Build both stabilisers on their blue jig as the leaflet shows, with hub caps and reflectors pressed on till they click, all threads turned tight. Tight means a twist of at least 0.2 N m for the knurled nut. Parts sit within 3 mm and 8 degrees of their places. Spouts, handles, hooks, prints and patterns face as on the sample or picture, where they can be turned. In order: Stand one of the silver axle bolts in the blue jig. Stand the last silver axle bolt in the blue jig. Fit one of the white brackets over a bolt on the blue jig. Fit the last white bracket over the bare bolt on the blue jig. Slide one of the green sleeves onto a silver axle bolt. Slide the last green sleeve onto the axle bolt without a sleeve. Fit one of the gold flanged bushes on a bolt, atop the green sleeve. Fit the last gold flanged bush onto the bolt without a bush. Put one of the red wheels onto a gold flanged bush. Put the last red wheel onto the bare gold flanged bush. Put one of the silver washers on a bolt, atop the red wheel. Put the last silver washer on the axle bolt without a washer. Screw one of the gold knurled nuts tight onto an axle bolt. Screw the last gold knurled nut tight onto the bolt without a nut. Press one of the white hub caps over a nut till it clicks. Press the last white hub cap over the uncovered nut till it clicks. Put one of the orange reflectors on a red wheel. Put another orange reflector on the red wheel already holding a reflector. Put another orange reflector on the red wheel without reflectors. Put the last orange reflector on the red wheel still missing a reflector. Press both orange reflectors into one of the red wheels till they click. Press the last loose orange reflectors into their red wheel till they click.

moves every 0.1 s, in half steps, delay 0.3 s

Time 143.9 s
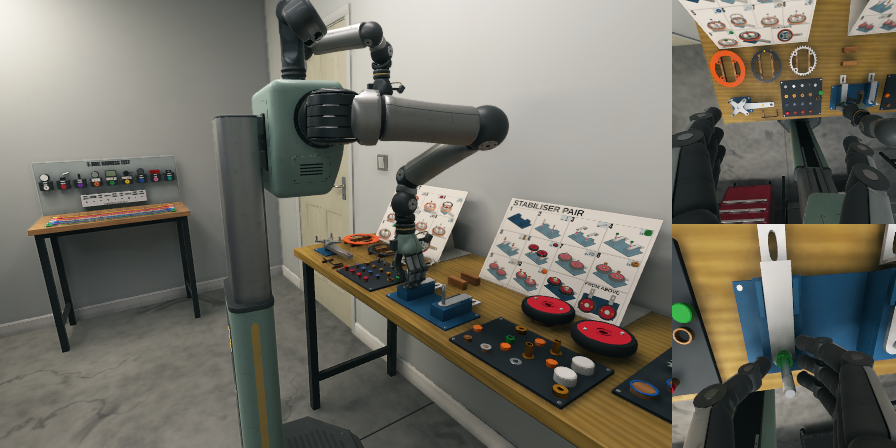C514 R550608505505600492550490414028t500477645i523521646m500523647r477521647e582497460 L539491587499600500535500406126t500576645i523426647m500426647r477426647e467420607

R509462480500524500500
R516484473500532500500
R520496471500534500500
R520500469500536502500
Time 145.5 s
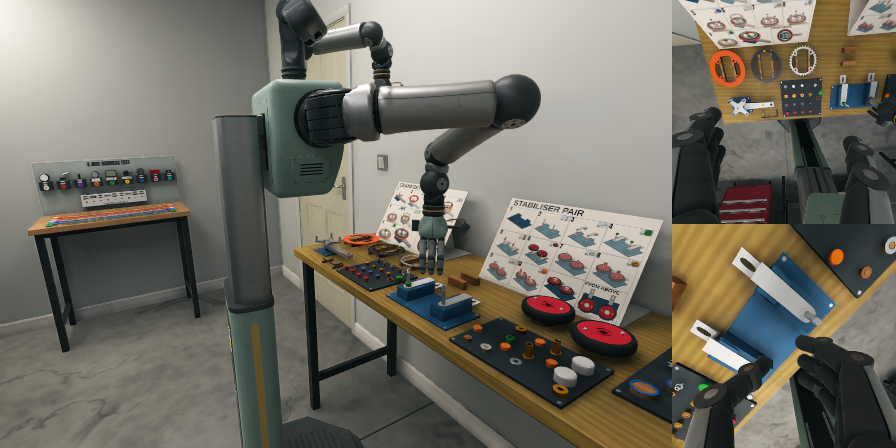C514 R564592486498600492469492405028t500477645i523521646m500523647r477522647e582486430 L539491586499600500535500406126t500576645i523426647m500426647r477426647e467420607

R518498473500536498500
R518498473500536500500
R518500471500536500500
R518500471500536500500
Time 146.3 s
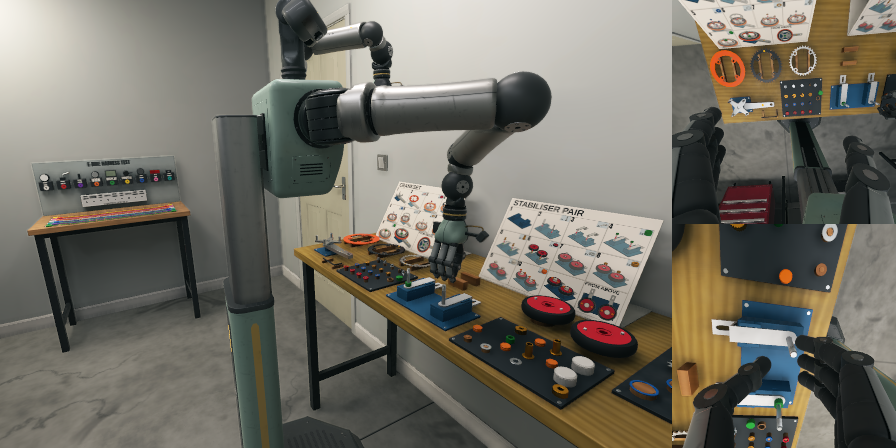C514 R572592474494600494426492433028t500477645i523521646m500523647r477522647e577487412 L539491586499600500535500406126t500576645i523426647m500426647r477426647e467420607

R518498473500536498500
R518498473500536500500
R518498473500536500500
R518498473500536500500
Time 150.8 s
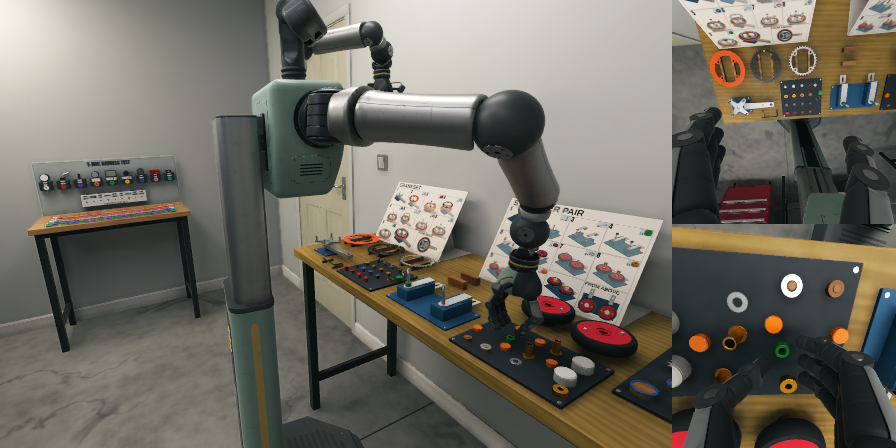C514 R598612438495600505440493580028t500477645i523521646m500523647r477522647e561497389 L539491586499600500535500406126t500576645i523426647m500426647r477426647e467420607

R498526500t500505500i500496501m500494500r500495500
R500526500i500495500
R498518500t500505500i500494500m500494500r500495500
R498508502500500500500t500505500i500495500m500495500r500495500
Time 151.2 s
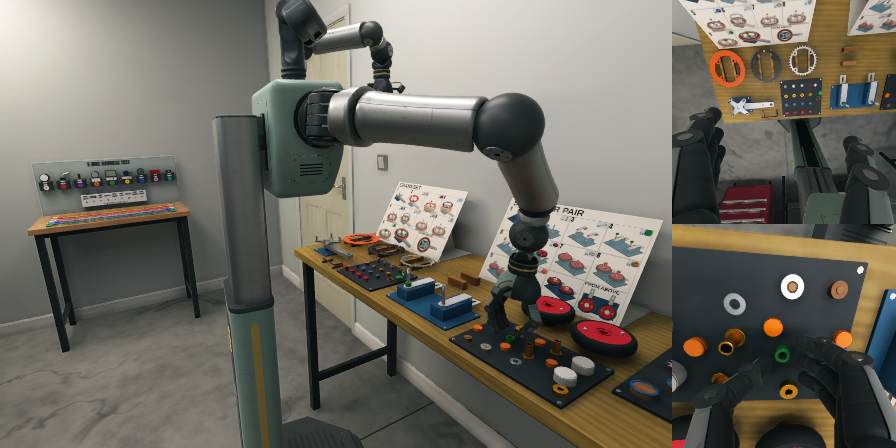C514 R598615438495600505440493580026t500477645i523521647m500521647r477521647e562498389 L539490586499600500535500406126t500576645i523426647m500426647r477426647e467420607

Rt500503499i500498499m500497499r500498499
Rt500507498i500497499m500496498r500497499
Rt500510496i500495498m500494497r500496498
Rt500510496
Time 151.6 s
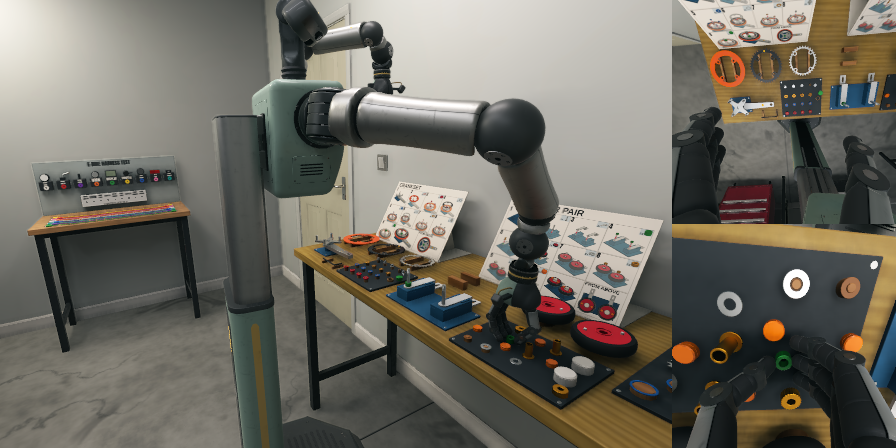C514 R598618438495600505440493580016t500482645i523516647m500516647r477516647e563500391 L539491586499600500535500406126t500576645i523426647m500426647r477426647e467420607

Rm500492497r500496499
Ri500498499m500490497r500498500
R498498498t500506498e507494507
Re507494507
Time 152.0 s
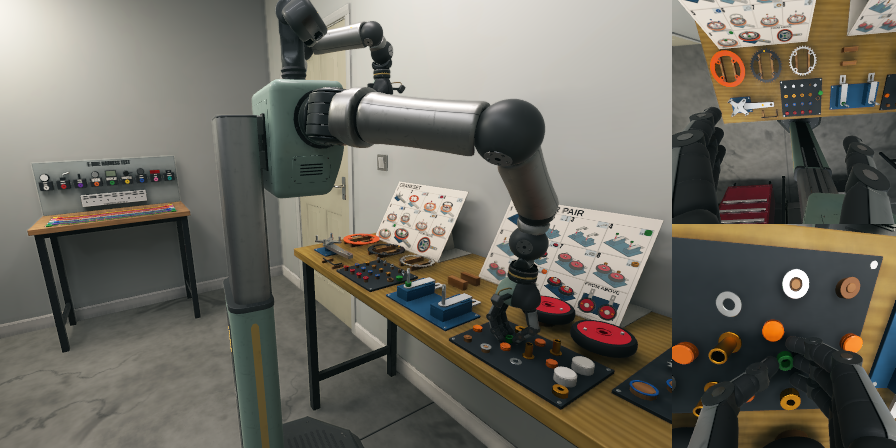C514 R598619438495600505440493580013t500486644i523511645m500517647r477512645e563500391 L539491586499600500535500406126t500576645i523426647m500426647r477426647e467420607

Rm500489497
hold
hold
hold
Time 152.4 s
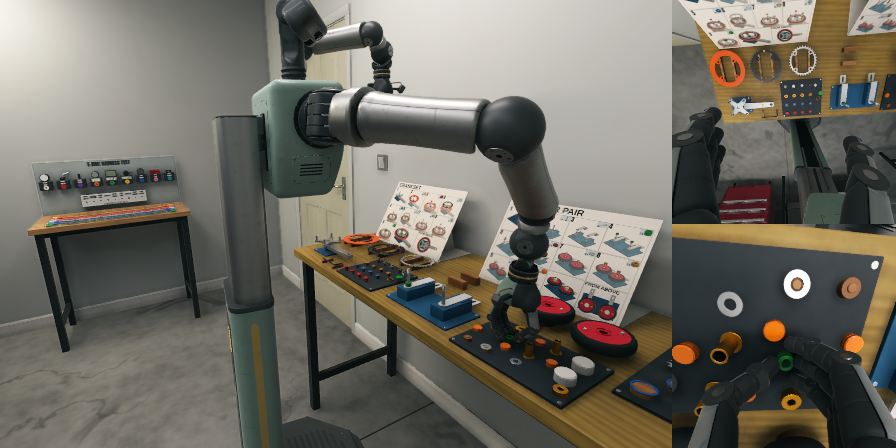C514 R598619438495600505440493580013t500486644i523509645m500517647r477511645e563499391 L539491586499600500535500406126t500576645i523426647m500426647r477426647e467420607

R496494501
R496482501
R496466503
R489446510
R479434521500502500500
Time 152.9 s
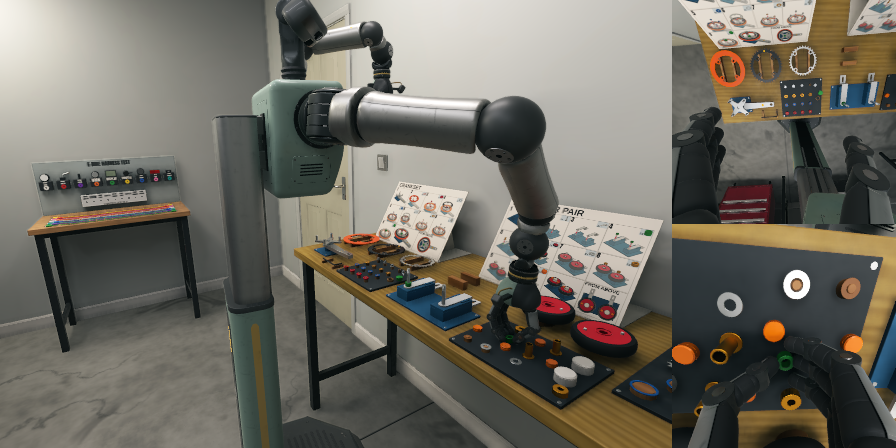C514 R598618438495600505440493580013t500486644i523509645m500517647r477511645e563499391 L539491586499600500535500406126t500576645i523426647m500426647r477426647e467420607

R460440544500504500500
R442456561500506500500
R437464568500508500500
R437466570500508500500
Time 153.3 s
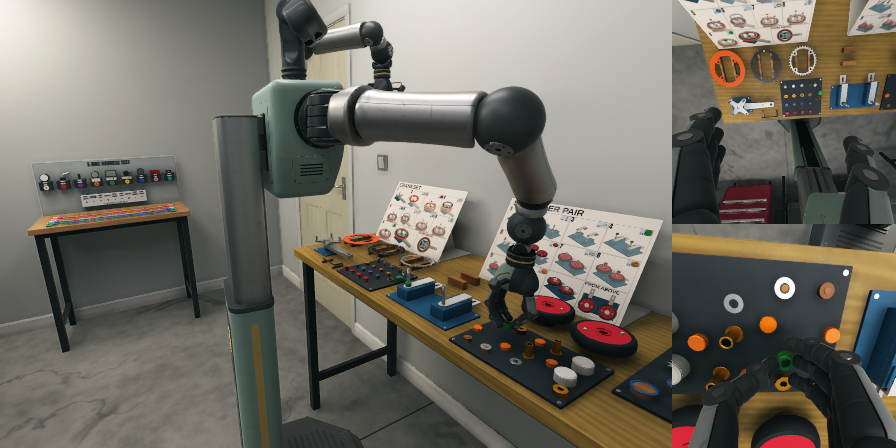C514 R597610439495600505440493580013t500486644i523509645m500517647r477510645e561495388 L539490586499600500535500406126t500576645i523426647m500426647r477426647e467420607

R437466568498508500500e527492531
R435464570500508500500e532486540
R441466565500508500500
R443472557500506502500
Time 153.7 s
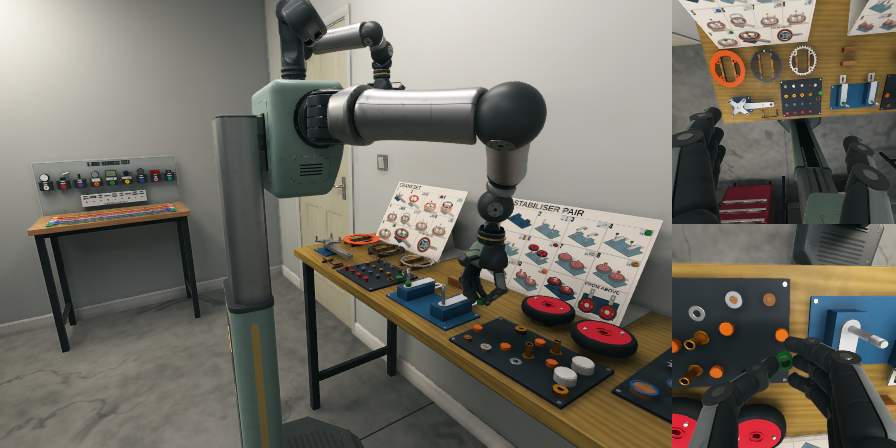C514 R584600454496600505445493583013t500486644i523509645m500517647r477510645e562494389 L539490586499600500535500406126t500576645i523426647m500426647r477426647e467420607

R461486538500504502500
R477500523
R487504510
R495502505
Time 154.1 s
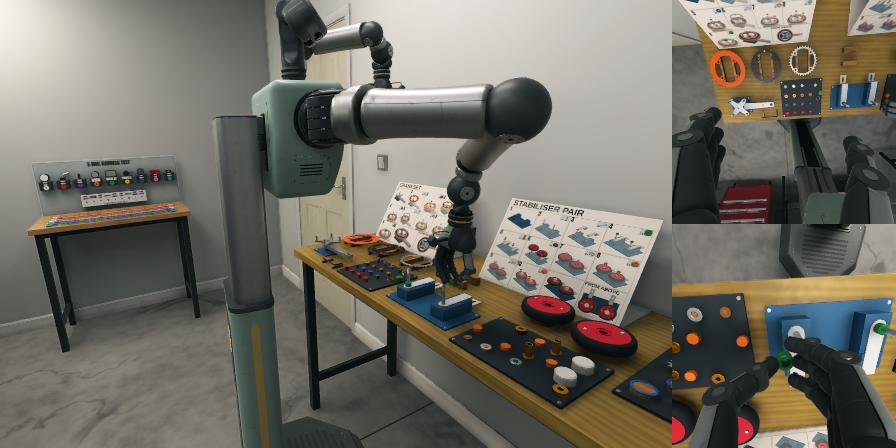C514 R571593469497600505449494586013t500486644i523509645m500517647r477510645e569492398 L539491586499600500535500406126t500576645i523426647m500426647r477426647e467420607

hold
hold
hold
R498510498509500505500
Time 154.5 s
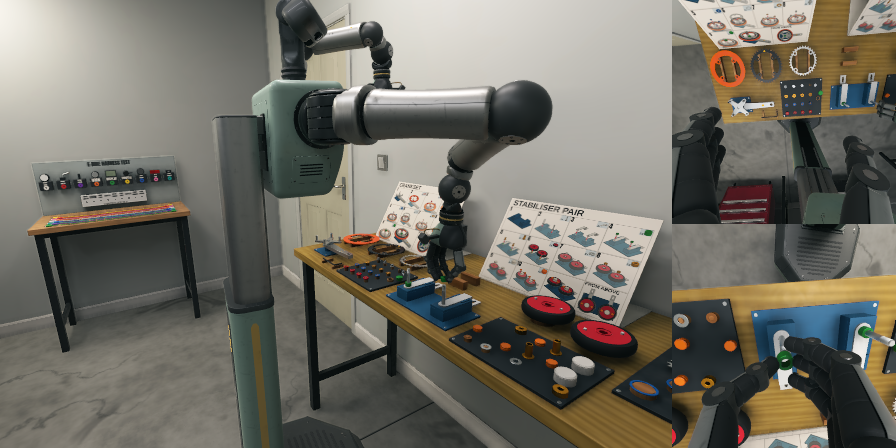C514 R568593472496600505450493586013t500486644i523509645m500517647r477510645e571492401 L539491586499600500535500406126t500576645i523426647m500426647r477426647e467420607

R499524496515500508500
R499530496511500505500t500506498m500489496
R500532498
R498534500
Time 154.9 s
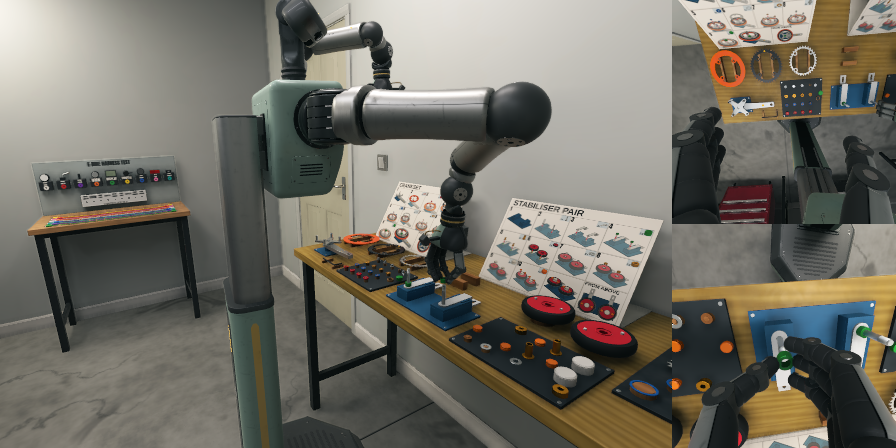C514 R568595472494599509450489586013t500486644i523509645m500517647r477510645e570493399 L539491586499600500535500406126t500576645i523426647m500426647r477426647e467420607

R498534502
R498534502
R498532502
R498524500
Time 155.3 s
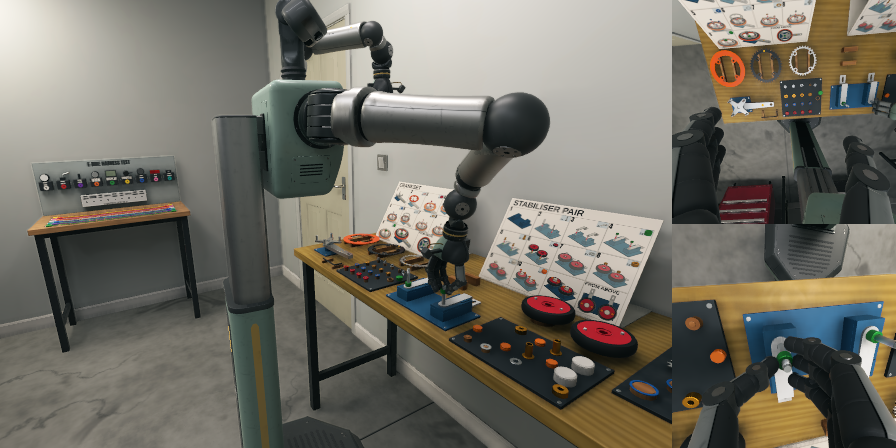C514 R568602472492599512450486586013t500486644i523509645m500516647r477510645e568497397 L539490586499600500535500406126t500576645i523426647m500426647r477426647e467420607

R498516498
R498508500
hold
hold
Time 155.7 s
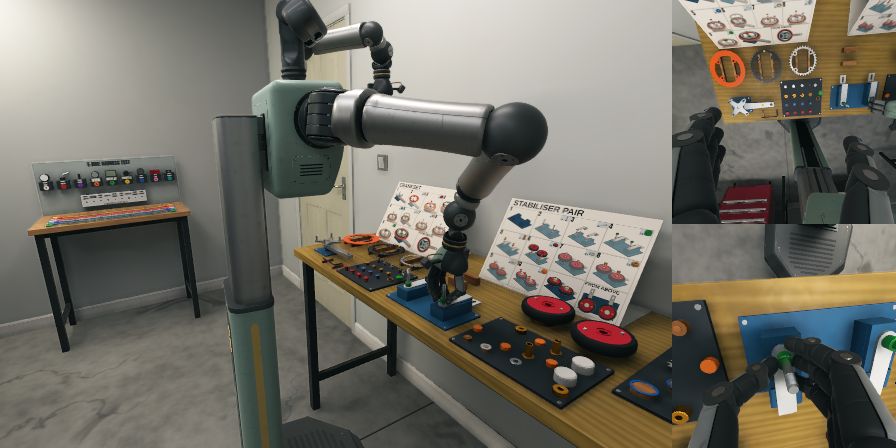C514 R568609472492599512450486586013t500486644i523509645m500516647r477510645e569501399 L539491586499600500535500406126t500576645i523426647m500426647r477426647e467420607

hold
Rt500503499m500494498
R498496498t500501500m500499500
Rt500499500i500501500m500501500r500501500
hold
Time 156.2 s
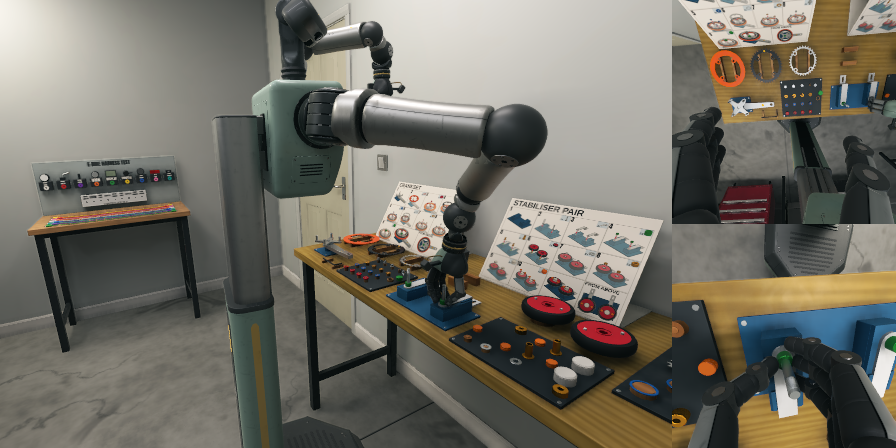C514 R568610472493599512450486586013t500486644i523509645m500516647r477510645e569501399 L539491586499600500535500406126t500576645i523426647m500426647r477426647e467420607

Rt500499500i500502500m500501500r500502500
Rt500498500i500502500r500502500
Rt500494499i500506500m500505499r500506500
Rt500493500i500509501r500508501
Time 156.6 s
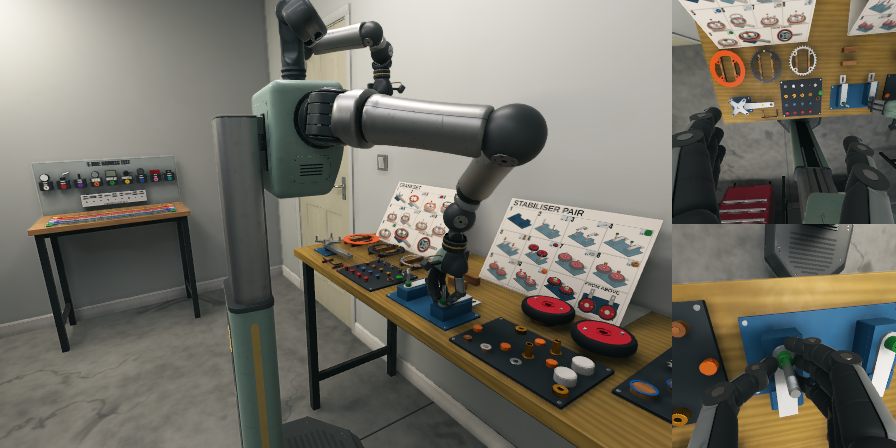C514 R568609472493599512450486586016t500484644i523510645m500518648r477511645e568501398 L539491586499600500535500406126t500576645i523426647m500426647r477426647e467420607

Ri500509501m500503499r500508501
Ri500506502
R496490501i500504501r500503501
R496476501i500502501r500502501e502484500
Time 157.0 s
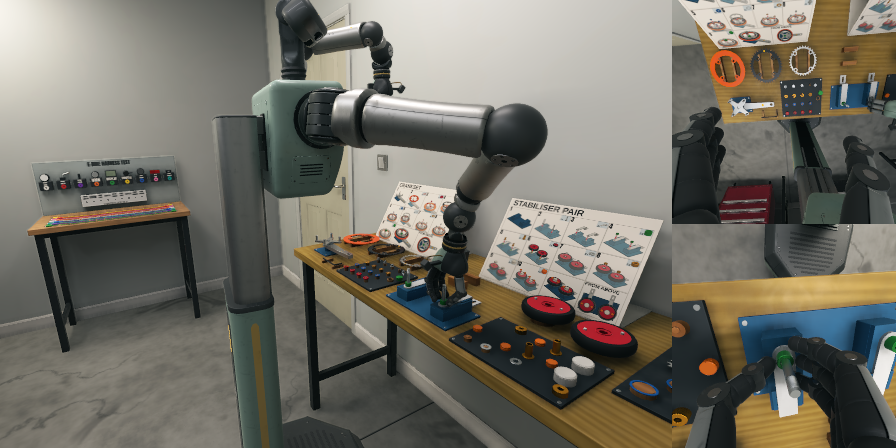C514 R568609472493599512450486586023t500480644i523515645m500521647r477516645e568501398 L539491586499600500535500406126t500576645i523426647m500426647r477426647e467420607

R498456500498500500500e504472499
R498432498
R503426492498500498500
R515438476t500502500i500499500m500498500r500498500
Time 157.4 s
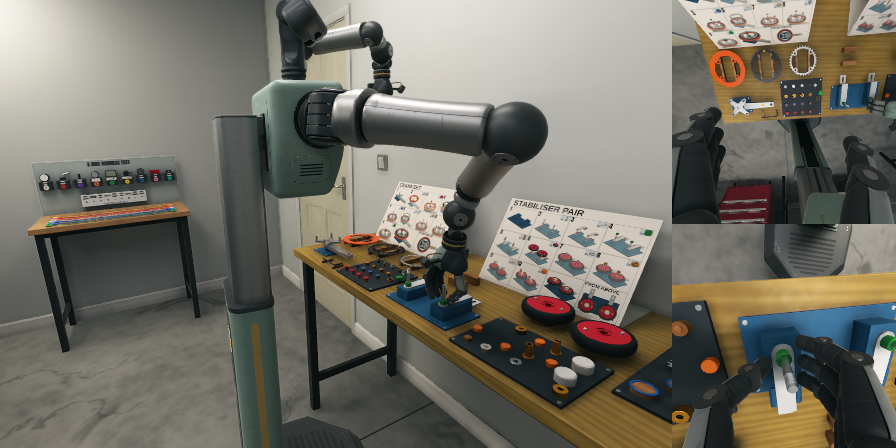C514 R568607472493599512450486586027t500477644i523521646m500522646r477521646e568500398 L539490586499600500535500406126t500576645i523426647m500426647r477426647e467420607

R528464456498500498500t500500501m500499500r500499500
R541496436t500501500
R552518426498500500500t500505499i500497499m500497499r500497499
R553526422496500499500t500501500i500499500m500499500r500499500
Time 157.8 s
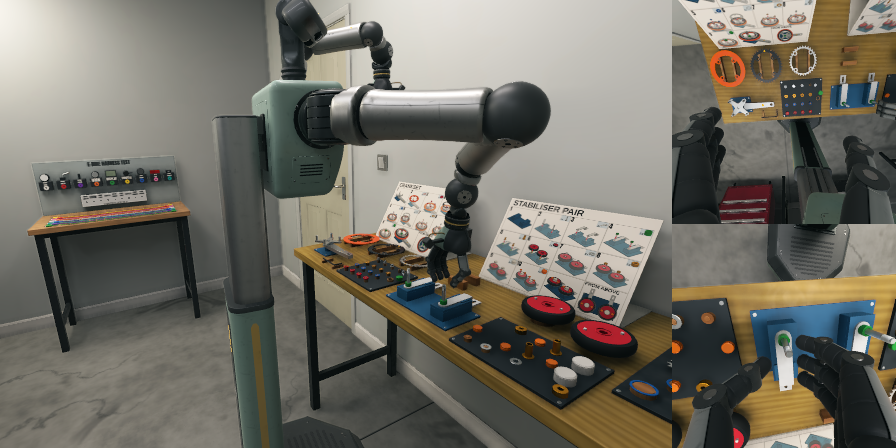C514 R570593469493599511450487586027t500477644i523521646m500522646r477521647e566493394 L539491586499600500535500406126t500576645i523426647m500426647r477426647e467420607

R552524424t500504499i500498500m500498500r500497500e476498475
R550522424498502498500t500499501i500501501m500500501r500501501
R552522424r500501500
R550524424498500498500
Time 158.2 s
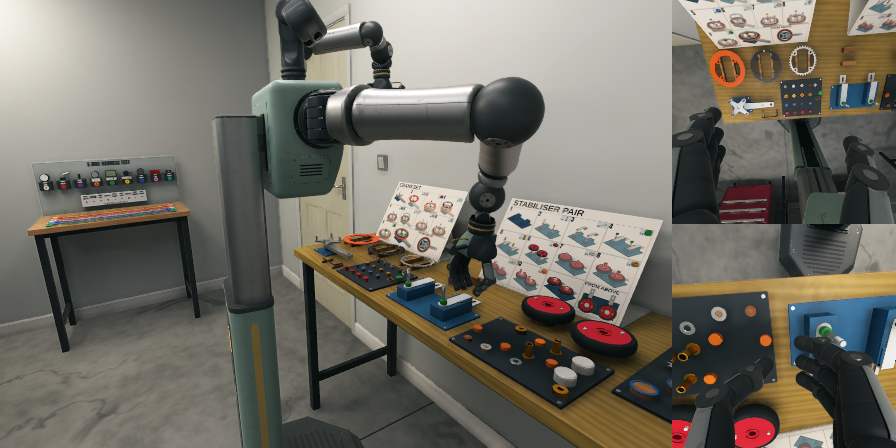C514 R581595454494599509450489586022t500480644i523519646m500520646r477519646e559493386 L539490586499600500535500406126t500576645i523426647m500426647r477426647e467420607

R550524424t500499500
R548522428498500498500
R540520442
R522518467497500496500
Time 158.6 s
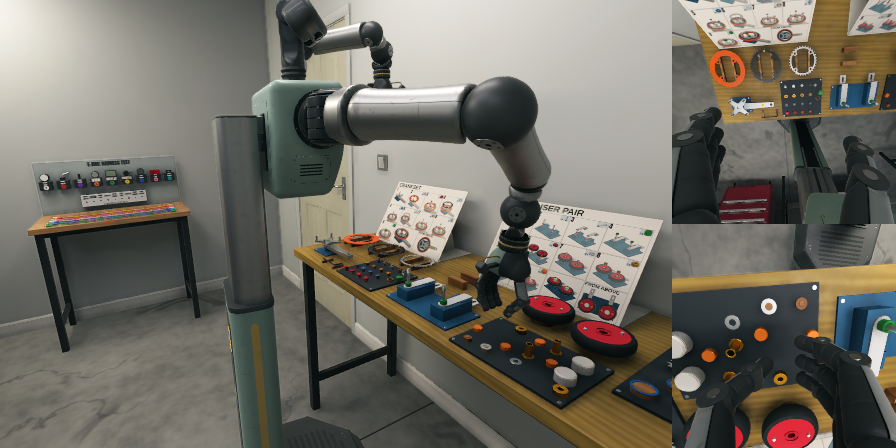C514 R592601437494600508451490586023t500479645i523520647m500520647r477520647e554493381 L539490586499600500535500406126t500576645i523426647m500426647r477426647e467420607

R508514485
R501508494498500498500
R500502500
hold
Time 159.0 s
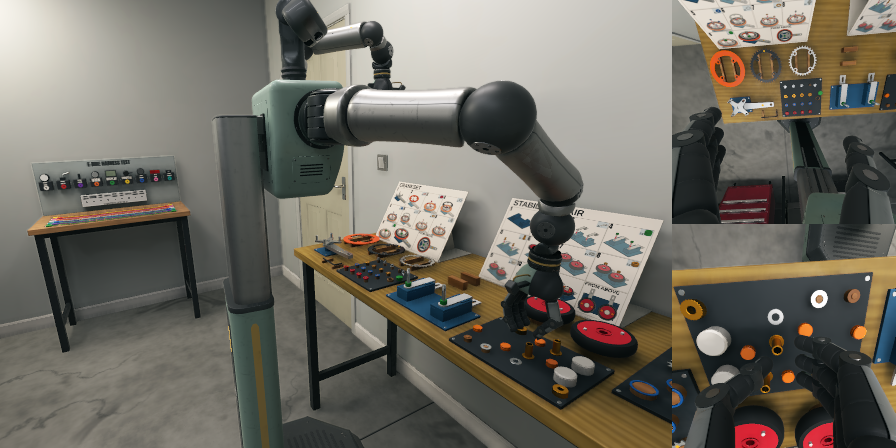C514 R601606424495600507451491587023t500479645i523520647m500520647r477520646e554495381 L539490586499600500535500406126t500576645i523426647m500426647r477426647e467420607

hold
hold
R496510501
R496524501t500501500i500498500m500497500r500499500
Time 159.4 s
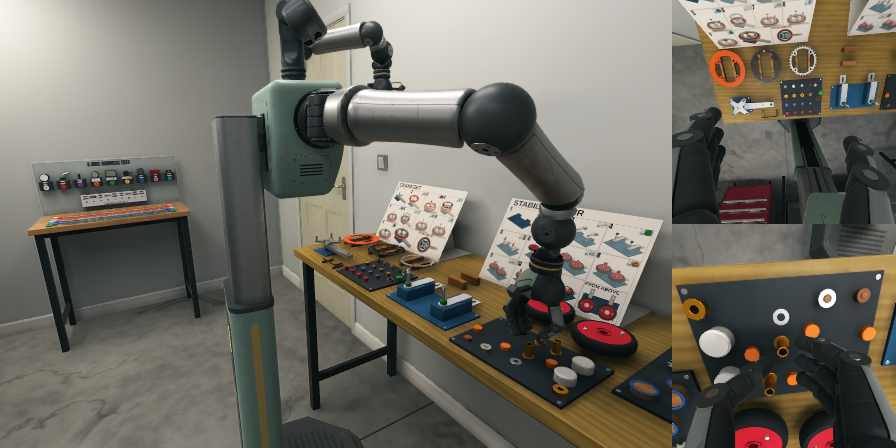C514 R601607423495600506451493587023t500479645i523520647m500520647r477520646e554495381 L539490586499600500535500406126t500576645i523426647m500426647r477426647e467420607

R496532501t500505500i500494500m500494500r500495500e518508516
R498532502e516506516
R498522502t500505500i500494500m500494500r500495500
R496510503t500505500i500495500r500495500
Rt500502499i500498499m500498499r500499499
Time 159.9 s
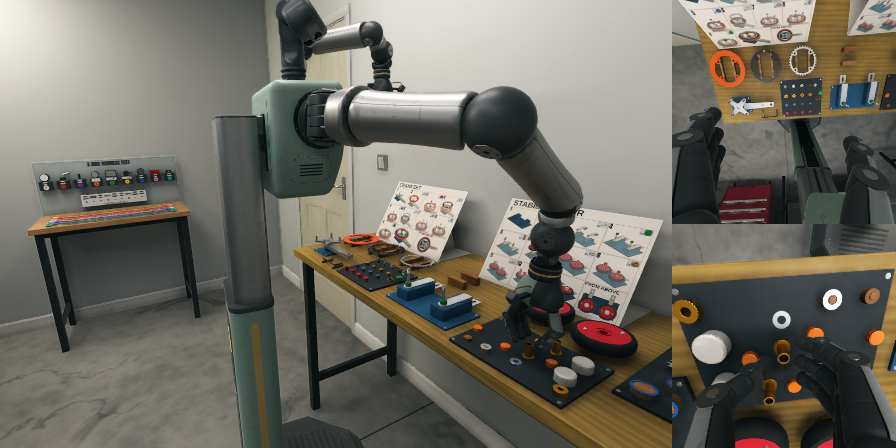C514 R601612423495600506450493587020t500480645i523519647m500518647r477519647e556496383 L539490586499600500535500406126t500576645i523426647m500426647r477426647e467420607

Rt500505498i500497498m500497498r500498499
Rt500508496i500496498m500494497r500497498
R498498500t500509497
Rt500508497i500497499m500493498r500497499
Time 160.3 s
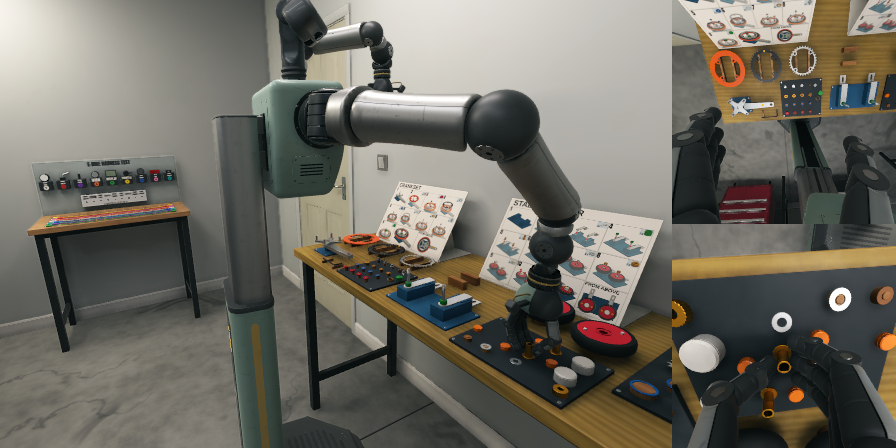C514 R601615423496600506450493587012t500484645i523512647m500514647r477513646e557497384 L539491586499600500535500406126t500576645i523426647m500426647r477426647e467420607

R498496500m500492498
R498492500m500490497r500498500
R498478500i500499500
R496460503t500506498
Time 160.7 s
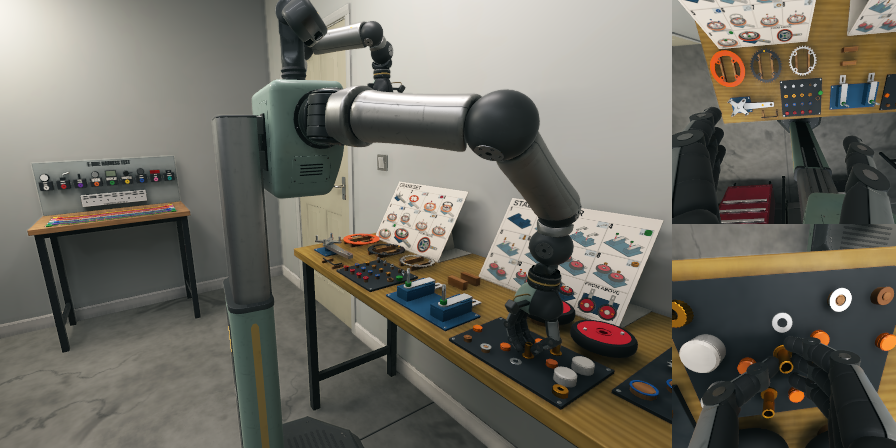C514 R601616423496600506450493587010t500487643i523509645m500515647r477511645e557497384 L539490586499600500535500406126t500576645i523426647m500426647r477426647e467420607

R490436514m500489496
R480422527i500499500
R463438552
R448462576
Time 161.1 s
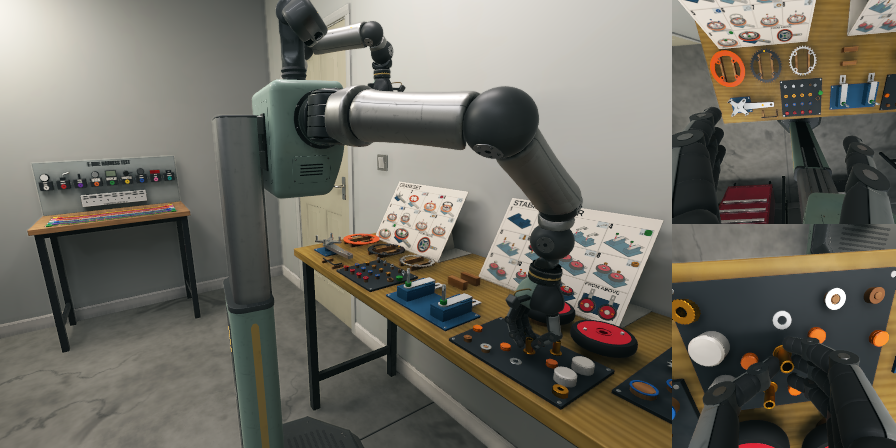C514 R601613423496600506451493587010t500487643i523508645m500515647r477509645e555496382 L539491586499600500535500406126t500576645i523426647m500426647r477426647e467420607

R442474591e525492521
R440476591
R440474591
R440476589
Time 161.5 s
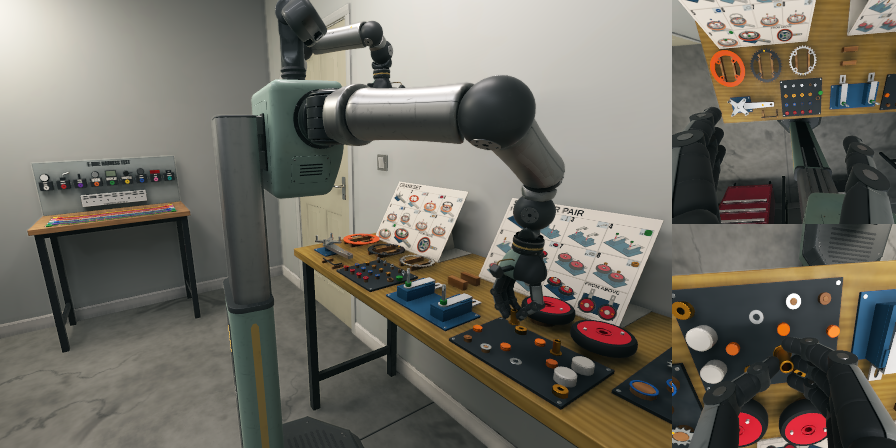C514 R594599434496600506451493587010t500487644i523507645m500515647r477509645e553493380 L539490586499600500535500406126t500576645i523426647m500426647r477426647e467420607

R440476587
R440476587e549492558
R440476587e552490567
R440476589e553492575
